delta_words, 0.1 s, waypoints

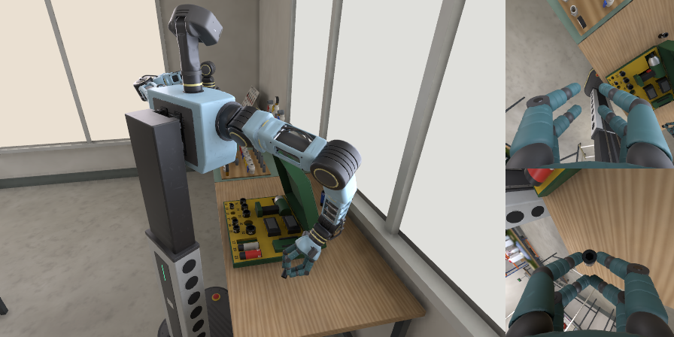R 116 718 666, -61 76 -23, 79 59 -14, 14, tips 18 -15 130, 19 15 130, -19 6 127, -19 -6 127. L -209 375 1320, 0 100 0, 90 0 -43, 24, tips 19 20 131, 19 -20 131, -19 -20 131, -19 20 131. Base. Camera 812, 0 45 89, 100 1 0

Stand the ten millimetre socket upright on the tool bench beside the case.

R left 8 down 6 away 2 tipaway 13 ccw 10 tipleft 1 close 13t500514495i500478490m500489493r500511493 L right 0 tipaway 0 open 1i500500500m500500500r500501500 B500500501
